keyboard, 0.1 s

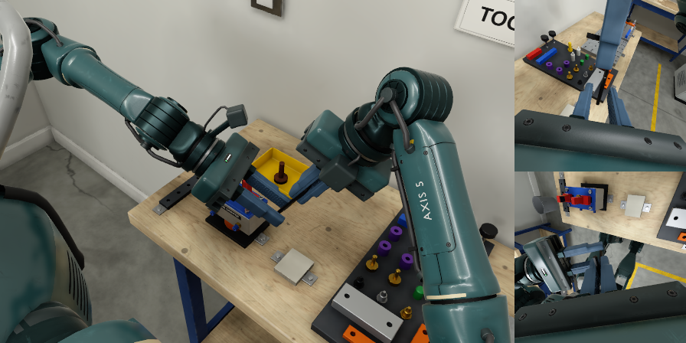R 70 441 418, -48 86 16, 80 51 -32, 4. L 40 485 422, 80 50 -32, -37 -1 -93, 25. Base. Camera 707, 1 69 72, 100 -2 0

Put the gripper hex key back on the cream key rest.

R> x4 L> r1 x25
